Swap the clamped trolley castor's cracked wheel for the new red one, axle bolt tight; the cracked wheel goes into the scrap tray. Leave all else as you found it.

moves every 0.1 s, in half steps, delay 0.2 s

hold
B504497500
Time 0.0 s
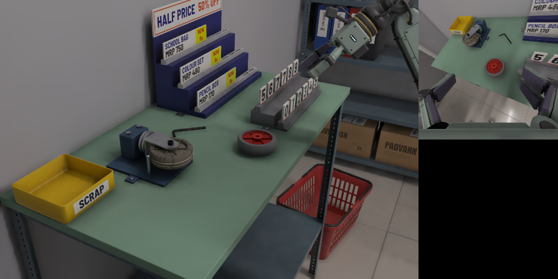C529 R555589495426567490511527596120e640621466

B513489500
B523481500
B527477500
B522482500
hold
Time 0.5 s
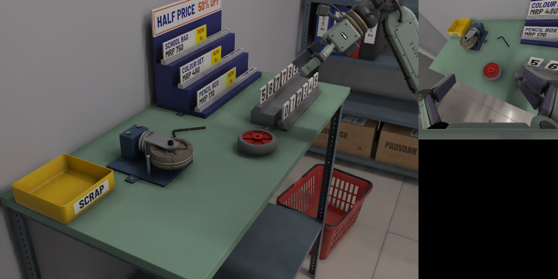C529 R549589501426567490512527596120e635621470

hold
hold
hold
hold
hold
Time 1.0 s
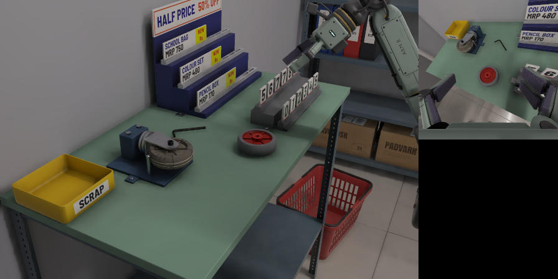C529 R545589504426567490511527596120e630621475

R498500501500500500460
R488504503501498494460e506480501
R474510507504494488460e505458504
R454518512511488479460e495428510
R432528516513484471460e477410516
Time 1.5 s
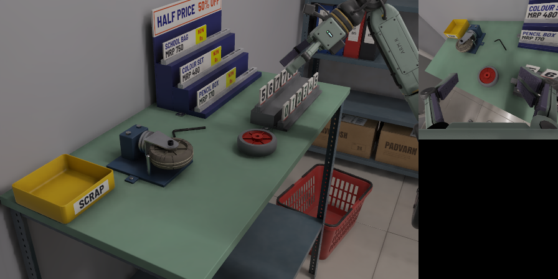C529 R544590504428569490511526596109e631620475

R418534520514482466460e453398520
R416534524516482464460e428410521
R414534525517482463460e412408517
R411534524519482462460e397418512
R411532524519482462460
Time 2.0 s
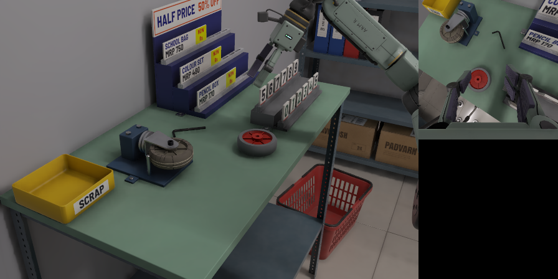C529 R525597509451587489501513599064e622598479

R413536523517480463465
R418546523514482466500
R419556522513484468500
R423564520511486472500
R426570517509486476500
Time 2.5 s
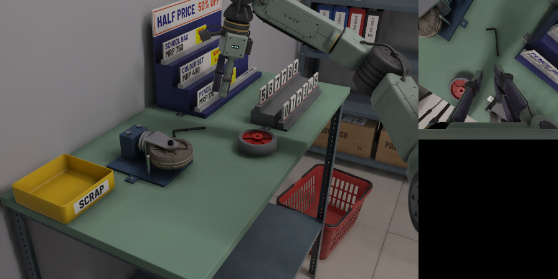C529 R504607516483598496487502599019e591583481

R447558514506490482500
R466538509503494489500
R484518505
R493508500502498499500
hold
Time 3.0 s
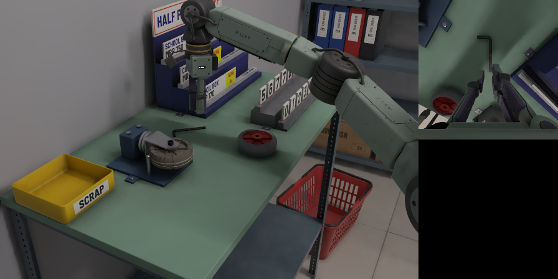C529 R490621519500600499478501598016e566584476

hold
hold
Re501482497
Re505466492
Re505458490
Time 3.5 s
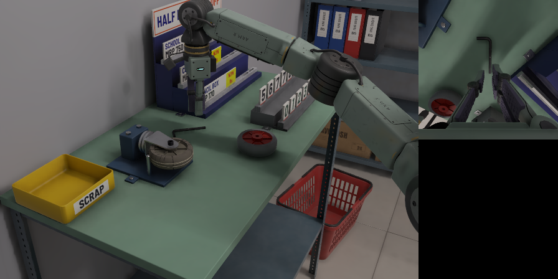C529 R489621519500600500477500597016e565585476

Re502458487
Re500458486
Re497458483
Re494460483
Re492462479
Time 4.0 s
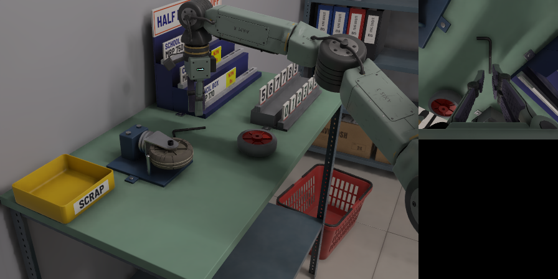C529 R489621519500600500478500597016e566575473

R501500502e489464479
Re486466478
Re486468478
Re488476481
hold
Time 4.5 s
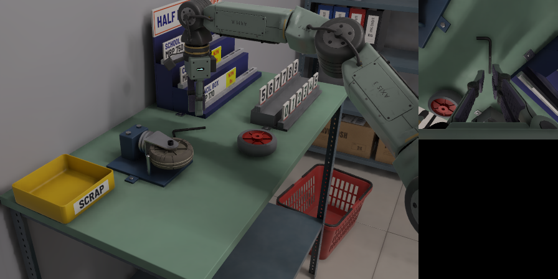C529 R489621519500600500478500597016e563566467

hold
hold
R500512500
R498526501e505518516
R498544501e509528523
R497554502e510532524
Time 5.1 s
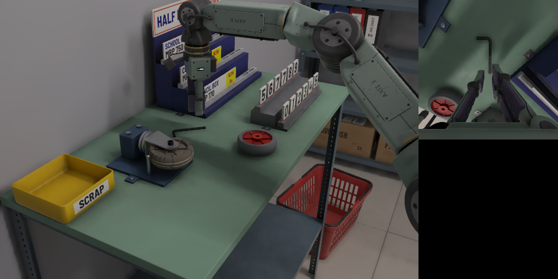C529 R489622519500600500477500597016e562563465

R499546503e507526519
R500534500e507520515
R500522500500500500500e504516510
R500514500e504514510
hold
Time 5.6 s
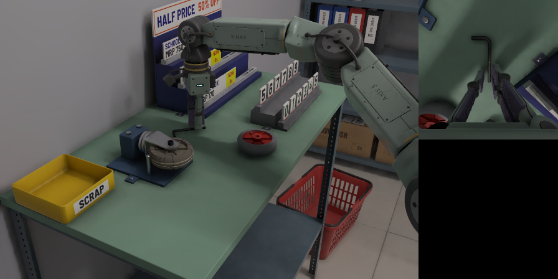C529 R489633520500600500477500597016e565570470

hold
hold
R500504500
R500504500499500498484
Re500512504
hold
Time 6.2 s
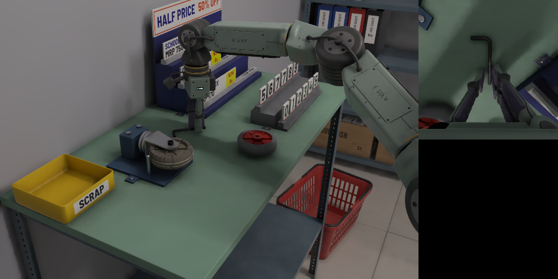C529 R489634520500600500478500597015e565571471

hold
hold
hold
hold
hold
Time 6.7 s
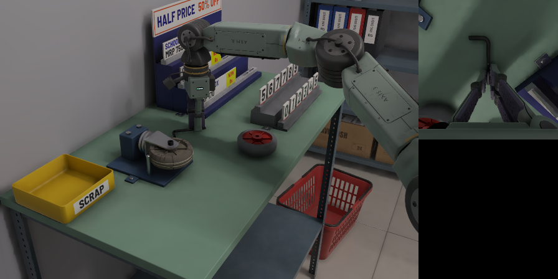C529 R489634520500600500478500597006e565572472

hold
hold
R500492500
R500480500500502500500
R499458498499508503500e504494500
R499446494499518506500e513490499
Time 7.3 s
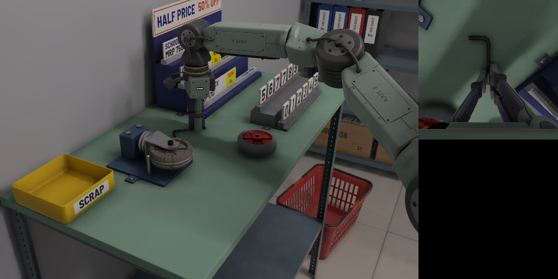C529 R489634520500600499478501597006e565572471

R497450488497540514500e537496510
R496456482492562521500e556508522
R495464480486578527500e571518527
R494466478483588529500e576514524
R492470476476590529500e573504516
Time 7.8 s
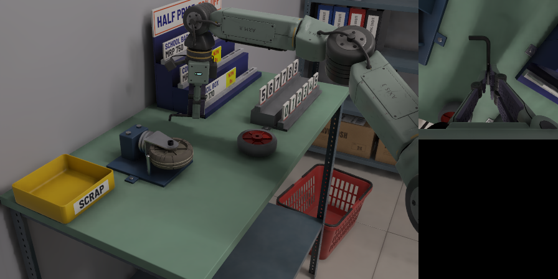C529 R488623517491600498504502600006e571571473

R493470474471590530500e572508514
R494470475464588529500e567512513
R494470475461584529500e568510507
R492468476456582527500e562502502
R494470475450580526500e560498498
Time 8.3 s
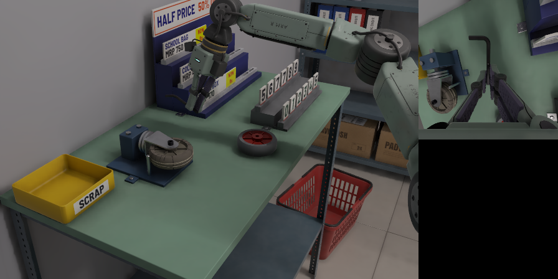C529 R487614511463593495569531565006e590574478

R494470475446578526500
R494470475443572526500
R492470476436572526500
R492474476432570523500
R494484475429568523500
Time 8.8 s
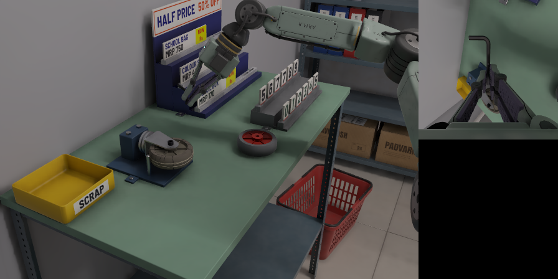C529 R485606505438578493578561488006e606573477

R494490475427564522500
R494496475421564521500
R492498476418560520500e538510493
R493498474417554521500e536520497
R493498474413550523500e532508492
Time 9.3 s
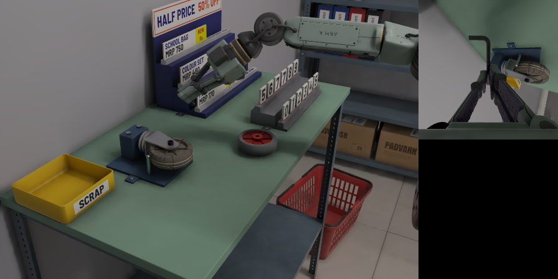C529 R483602499419558492537540416006e618572474

R493498474410546523500e527500490
R494498475408542522500e522502494
R494498475404538524500e520510497
R494498475407532525500e517520501
R494498475404528524500e517542508
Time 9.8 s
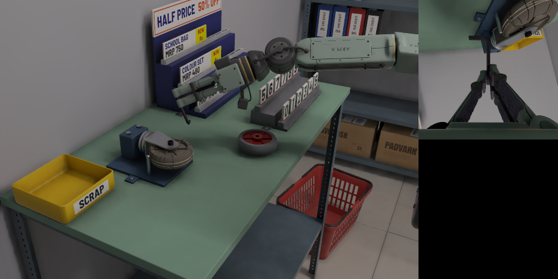C529 R481602492407535494493467406006e626573472

R494498475403522525500e517568516
R492498476407516525500
R494498478410512523500
R496496482432508519500
R498498489456504513500
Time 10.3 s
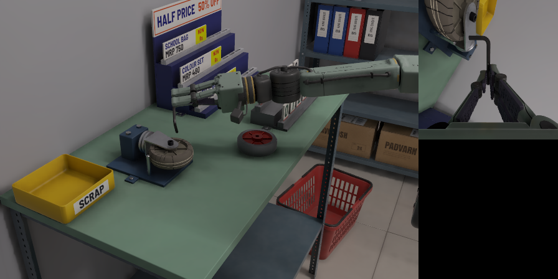C529 R480601486401511498491407464006e630586474

R499500494478502506500
R499500498492500503500
hold
hold
R500510500
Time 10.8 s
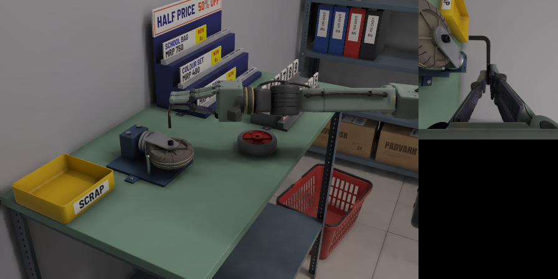C529 R479601483400500500500400500006e631602476

R500520500500502500500
R501530502
R501534502501502502500
R501528502
R500518500500502500500
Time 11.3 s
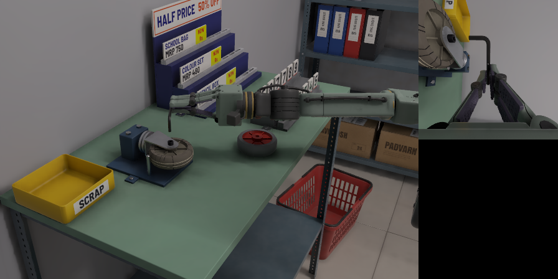C529 R479605483400500501500400501006e631606476

R500508500
hold
hold
R500502500
R502504499
R502506499
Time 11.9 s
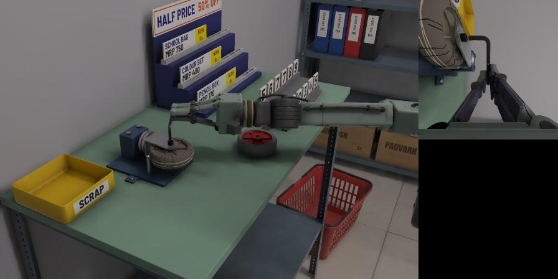C529 R479609484400500502500400500006e631611476

R500506500
R500506500
R500506500
hold
hold
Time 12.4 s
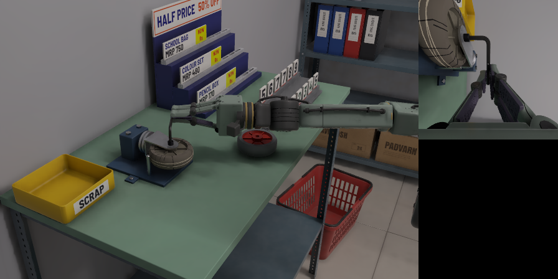C529 R479610484400500502500400500006e631612476

hold
R500500500
R500502500500500500510
R500502500500500500507
hold
hold
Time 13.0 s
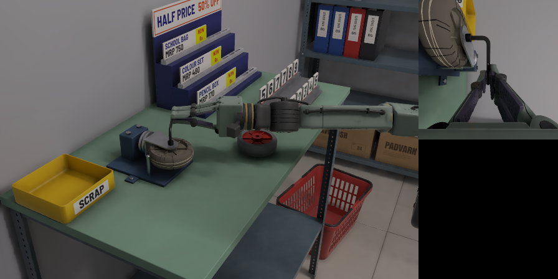C529 R479611484400500502500400500007e631613476

R498500501500502500500
R493500504500514500500
R490500506500530500500e478594495
R488500507500538500500e463622490
R489500509500536500500
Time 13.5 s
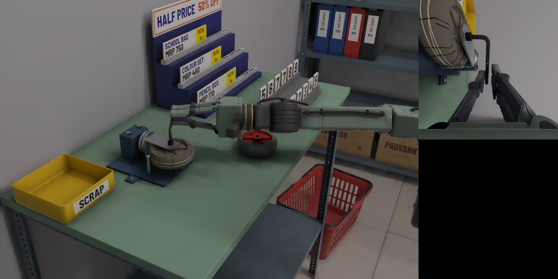C529 R479611484400500506500400500013e630616476

R493498507500524500500
R498500504
hold
R501502502500500500487
hold
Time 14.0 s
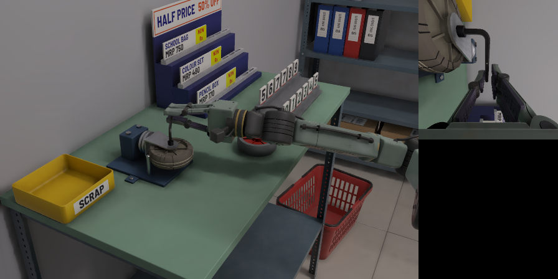C529 R477611486404500529500400500013e622636474

R500500500
hold
hold
hold
hold
hold
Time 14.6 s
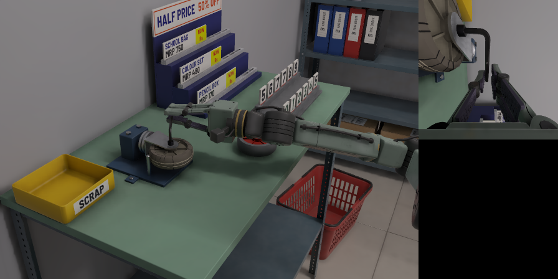C529 R477611486404500529500400500008e622636474

hold
hold
hold
hold
hold
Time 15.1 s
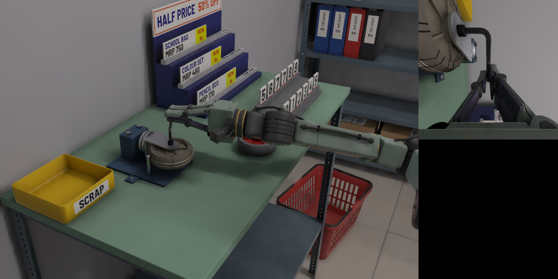C529 R477611486404500529500400500005e622636474

R498500501500496500500
R496500500500492500500
R488500500500488500500
R484500501500486500500
R483500499500486500500
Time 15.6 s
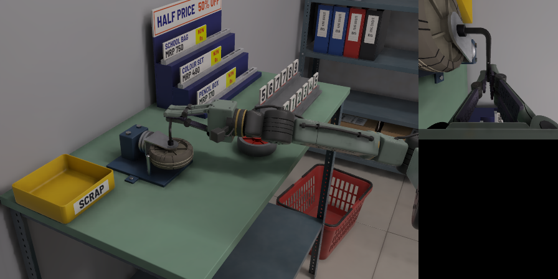C529 R476611486403500524500400500005e623633475

R483500499500486500500
R483500499500484500500
R483500499500486500500
R486500500500490500500
hold
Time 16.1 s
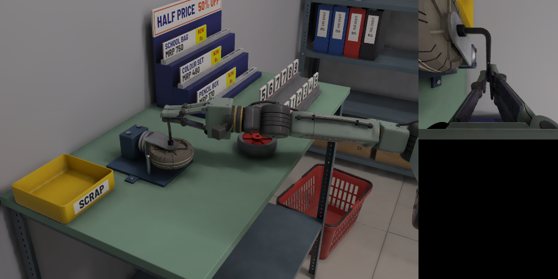C529 R474611486401500513500400500005e624626477

hold
R486500497500490500500
R479500497500480500500
R478500495500472500500
R477500493500470500500
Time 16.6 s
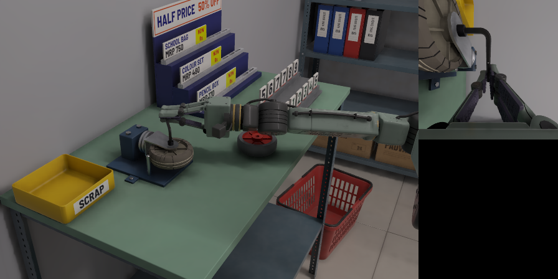C529 R472611486400500507500400500005e624620478

R477500493500470500500
R479500492502470499500
R480500491502474499500
R483500492500476500500
R486502492500478500500
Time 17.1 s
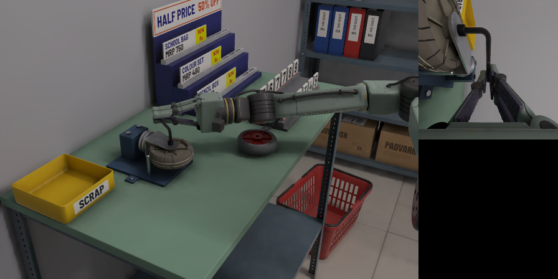C529 R468611484402500480500400500005e617599481

R489502493500482500500
R494500494500490500500
hold
hold
R504500502500506500500
